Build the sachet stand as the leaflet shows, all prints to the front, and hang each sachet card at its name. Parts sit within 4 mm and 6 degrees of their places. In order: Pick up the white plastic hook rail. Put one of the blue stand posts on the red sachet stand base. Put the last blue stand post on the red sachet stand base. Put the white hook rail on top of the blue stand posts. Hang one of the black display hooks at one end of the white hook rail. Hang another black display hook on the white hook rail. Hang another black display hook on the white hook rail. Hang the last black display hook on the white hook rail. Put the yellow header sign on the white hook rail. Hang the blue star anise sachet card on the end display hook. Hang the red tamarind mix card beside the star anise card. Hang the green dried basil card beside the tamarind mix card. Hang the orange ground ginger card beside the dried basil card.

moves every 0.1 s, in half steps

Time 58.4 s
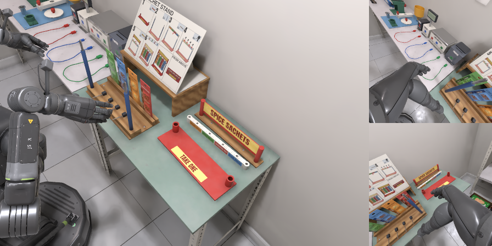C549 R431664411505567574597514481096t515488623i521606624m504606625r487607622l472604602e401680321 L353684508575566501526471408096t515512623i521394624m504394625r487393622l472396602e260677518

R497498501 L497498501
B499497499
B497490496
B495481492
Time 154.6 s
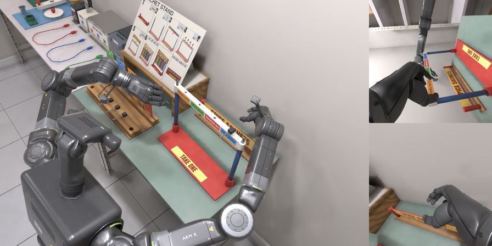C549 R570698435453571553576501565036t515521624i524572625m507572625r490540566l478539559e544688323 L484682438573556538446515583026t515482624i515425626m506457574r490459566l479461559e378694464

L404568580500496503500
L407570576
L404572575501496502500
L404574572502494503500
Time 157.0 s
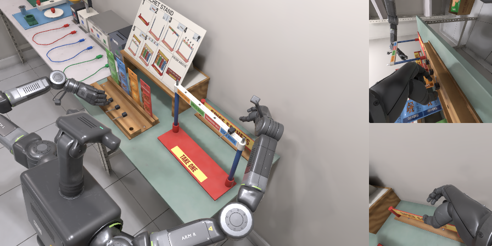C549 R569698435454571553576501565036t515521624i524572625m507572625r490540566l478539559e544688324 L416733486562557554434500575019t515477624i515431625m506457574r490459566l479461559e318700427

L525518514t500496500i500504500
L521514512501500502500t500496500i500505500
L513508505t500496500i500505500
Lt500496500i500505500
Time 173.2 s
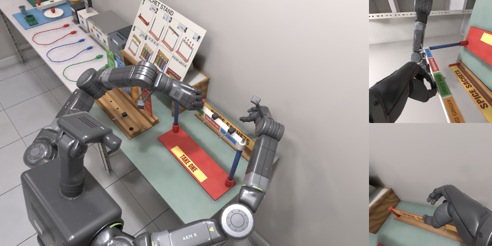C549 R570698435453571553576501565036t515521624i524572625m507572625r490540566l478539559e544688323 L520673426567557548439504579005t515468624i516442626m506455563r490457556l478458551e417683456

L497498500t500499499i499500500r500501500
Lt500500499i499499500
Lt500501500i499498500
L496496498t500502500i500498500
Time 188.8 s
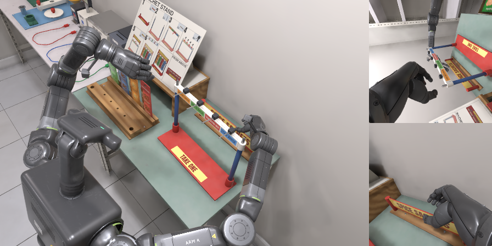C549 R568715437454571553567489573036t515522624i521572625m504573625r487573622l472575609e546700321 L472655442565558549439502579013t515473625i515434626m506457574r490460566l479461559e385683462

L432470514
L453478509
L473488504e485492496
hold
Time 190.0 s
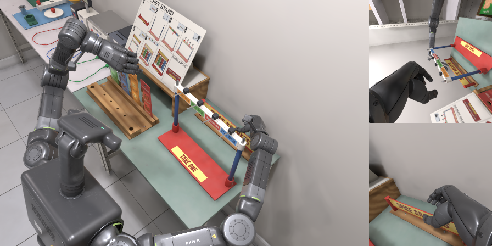C549 R568715437454571553567489573036t515522624i521572625m504573625r487573622l472575609e546700321 L464651444565558549439501579013t515473625i515434626m506457574r490460566l479461560e379682461

hold
hold
R498510497t500503500i500497500m500497500r500497500l500497500
R498524497t500505500i500495500m500495500r500494500l500495500
R498534497t500505500l500495500e500512497
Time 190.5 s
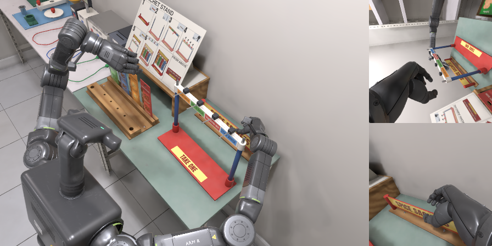C549 R568718437454571553567489573029t515525625i521569625m504569625r487569622l472571609e546702321 L464651444565558549439501579013t515473625i515434626m506457574r490460566l479461560e379682461

R496534498t500505500i500495500m500495500r500494500l500495500
R496532498t500504500i500495500m500495500r500494500l500495500
R496532498t500504500i500495500m500495500r500494500l500495500
R499520498498502501500t500504500i500495500m500495500r500494500l500495500
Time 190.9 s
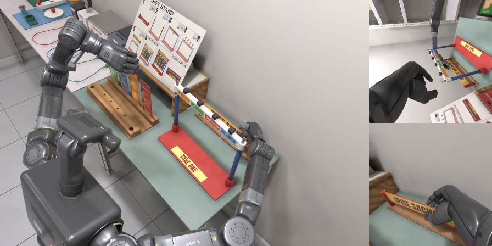C549 R568725437454571553567489573018t515530625i521563625m504563625r487562622l472565609e546704320 L464651444565558549439501579013t515473625i515434626m506457574r490460566l479461560e379682461

Rt500504500i500495500m500495500r500494500l500495500
R499498498500500500500t500505500i500495500m500495500r500494500l500495500
Rt500505500i500494500m500495500r500494500l501495500
Rt500505500i500494500m500495500r500494500l501495500
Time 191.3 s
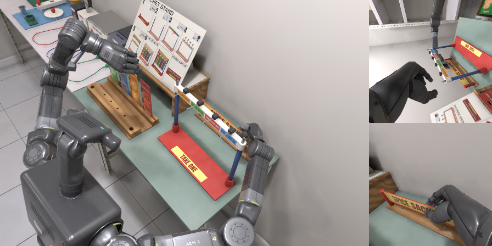C549 R568725437454571553568489573006t515536625i521557626m504557625r487555622l472559609e546705320 L464651444565558549439501579013t515473625i515434626m506457574r490460566l479461560e379682461

Rt500505500i500494500m500495500l500495500
Rt500505500i500495500m500495500l500495500
Rt500504498i499496498m500500499r500497500l500494500
Rt501512495i499492496m500499498
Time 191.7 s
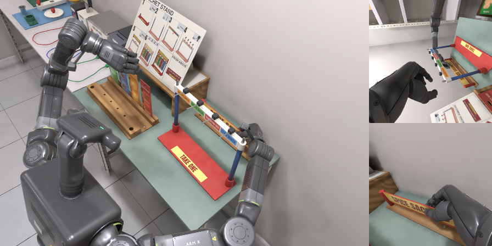C549 R568725437454571553568489573001t515537625i521554626m504553625r487551622l472552609e546705320 L464651444565558549439501579013t515473625i515434626m506457574r490460566l479461560e379682461

Rt502520491i499489494m500497497
Rt502521491i499488495m500496498r501496498
R499494498t502519492
R499482498i498487495
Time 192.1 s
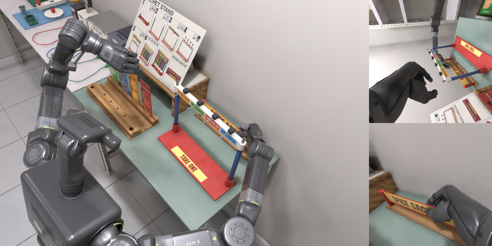C549 R568725437454571553568489573000t516540624i522554626m504553624r487550622l472551609e546705320 L464651444565558549439501579013t515473625i515434626m506457574r490460566l479461560e379682461

R499470498
R498458497
R498454497
R499456496
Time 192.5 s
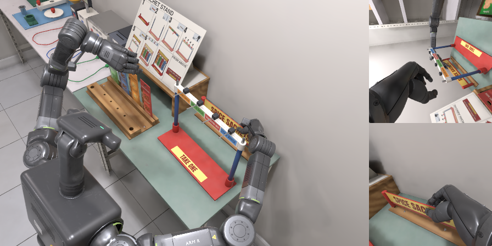C549 R568718437454571553567489573000t516540624i521554626m504552624r488549621l472551609e546702321 L464651444565558549439502579013t515473625i515434626m506457574r490460566l479461560e379682461

R502464496
R500476497
hold
hold
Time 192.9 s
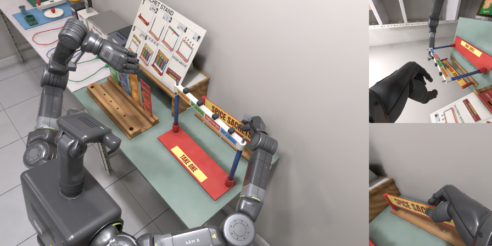C549 R568715437454571553567489573000t516540624i521554626m504552624r488548621l472551609e546700321 L464651444565558549439501579013t515473625i515434626m506457574r490460566l479461560e379682461

hold
Rt501518493i500490496r500499500l500504500
hold
Ri499490496
Rr501498499l501502500
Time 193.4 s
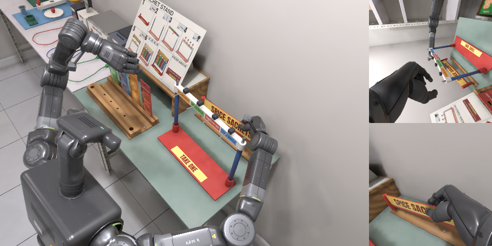C549 R568715437454571553567489573000t516540624i522555626m504552624r487549622l472554609e546700321 L464651444565558549439501579013t515473625i515434626m506457574r490460566l479461560e379682461

Rl501501499
Ri500491497
hold
hold
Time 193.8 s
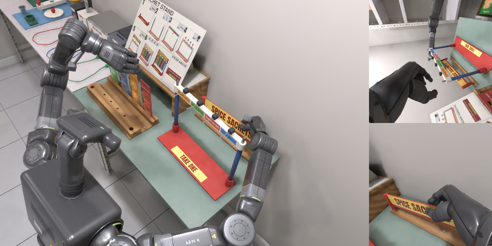C549 R568715437454571553567489573000t516540624i521556626m504552624r488549622l473555608e546700321 L464651444565558549439501579013t515473625i515434626m506457574r490460566l479461560e379682461

hold
R498476497
R498450494
R500414483499500506500e495456506
R501392467497500510500e493444505
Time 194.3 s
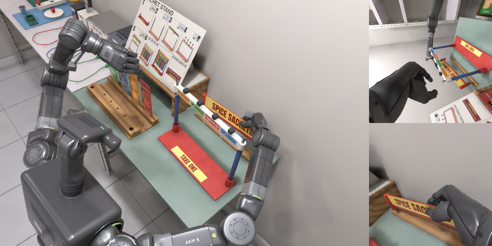C549 R568707436453571553568490573000t516540624i522556626m504552624r488549622l473555608e546696321 L464651444565558549439501579013t515473625i515434626m506457574r490460566l479461560e379682461

R493370459495500511500e490434502
R479364456494500509500e486432500
R464362459495500506500e482430498
R455364461e479434495
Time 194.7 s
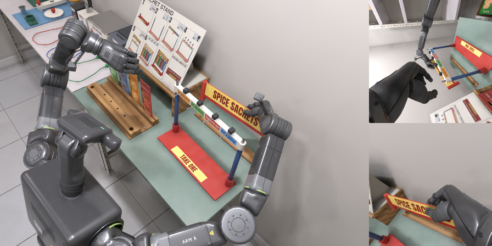C549 R566685429449569551568496573000t516540624i522556626m504552624r488549622l473555608e543683320 L464651443565558549439501579013t515473625i515434626m506457574r490460566l479461560e379682461

R445368460502500499500e481440487
R438372458508502497500e484442477
R429382452514502495500
R423386446519502492500
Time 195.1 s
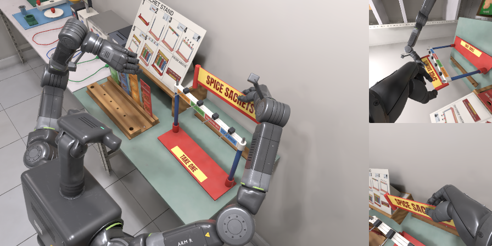C549 R556661422450569552569495572000t516540624i522556626m504552624r488549622l473555608e540672315 L464651444565558549439501579013t515473625i515434626m506457574r490460566l479461560e379682461

R417404441523502491500
R420428442521502492500
R434466451517500496500e502502440
R453496465510498498500e503508452
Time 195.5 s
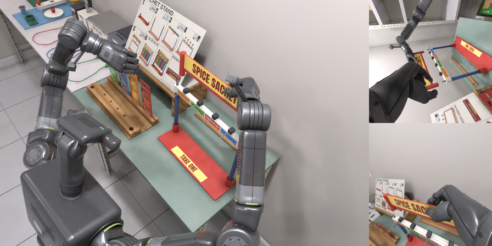C549 R540644411455564563569481569000t516540624i522556626m504552624r488549622l473555608e540670302 L464651443565558549439501579013t515473625i515434626m506457574r490460566l479461560e379682461

R475510481
hold
R498498497500500500500
hold
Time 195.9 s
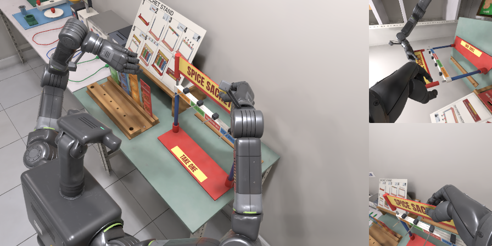C549 R536645408455562564569478569000t516540624i522556626m504552624r488549622l473555608e540671299 L464651444565558549439501579013t515473625i515434626m506457574r490460566l479461560e379682461

hold
R499508498
R500520497503502500500
R500526497
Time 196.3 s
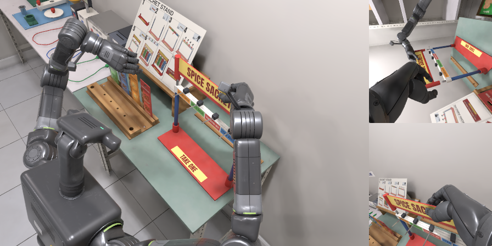C549 R536647408455562564569478569000t516540624i522556626m504552624r488549622l473555608e540672298 L464651443565558549439501579013t515473625i515434626m506457574r490460566l479461560e379682461

R499522496
R498520497502500499500
R499518498
R499510498
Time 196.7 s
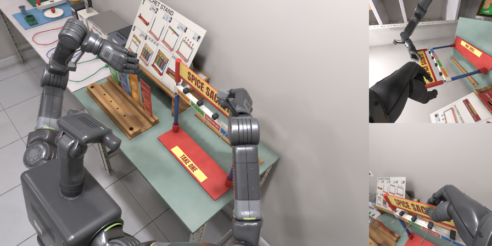C549 R536651408456562565569477568000t516540624i522556626m504552624r488549622l473555608e541675295 L464651443565558549439501579013t515473625i515434626m506457574r490460566l479461560e379682461

R499502498
hold
hold
R499512498
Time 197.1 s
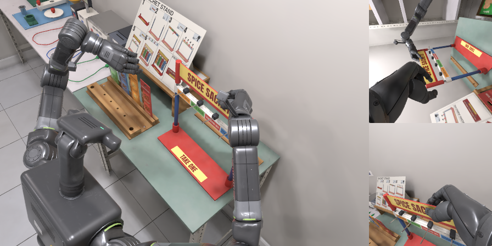C549 R536652408456562565569477568000t516540624i522556626m504552624r488549622l473555608e541675295 L464651443565558549439501579013t515473625i515434626m506457574r490460566l479461560e379682461

R499524498
R499524498
hold
R498498497
hold
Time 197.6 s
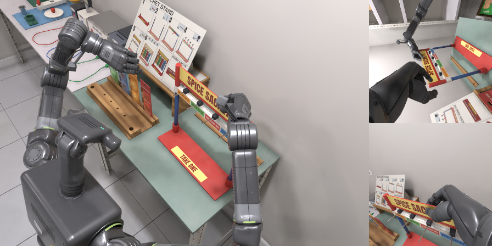C549 R536656408456562565569477568000t516540624i522556626m504552624r488549622l473555608e542677294 L464651443565558549439501579013t515473625i515434626m506457574r490460566l479461560e379682461

hold
Rt500509497i500495498m500498499r500499500 L494504512491490501500
R499496498t499500500i500499500m500499500r500499500 L489510530482480503500
Rt500499500i500501500m500501500r500501500l500501500 L480520555469466505500
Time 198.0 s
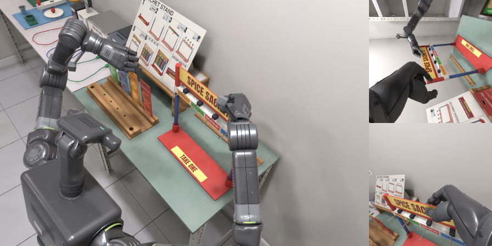C549 R536656408456562565569477568000t516539624i522556626m504553624r488549622l473555608e542677294 L463652446561561550434505575013t515473625i515434626m506457574r490460566l479461560e378683461

R497496500t500499500i500502500m500502500r500502500l500502500 L476528573460456506500
Rt500499500i500502500m500503500r500503500l500503500 L470536590451446507500
Rt500498500i500503500m500503500r500504500l500504500 L466538597447442508500
R499496498t500491500i499509499m500509501r500512500l500509501 L464538599447442505500
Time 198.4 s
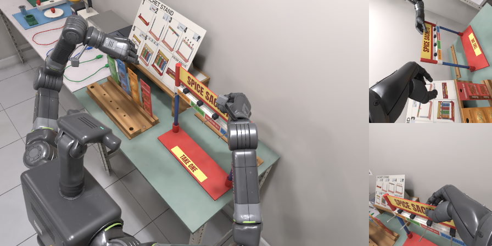C549 R536656408456562565569477568006t516537624i522559627m504556624r488553622l473559608e542677294 L456661465540581544411522541013t515473625i515434626m506457574r490460566l479461560e372686461

R499492498t499486500i499513499m500514501r500515500l499511501 L461542601446440504500e466518497
R498478497t499486500i499512499m500514501r500518500l500512501 L460544599446438504500e467514499
R498460494r500511500l500509500 L457544599446438504500e474510498
R509444479500496497500m500504500r500506500l500506500 L456546597448438502500e482512498
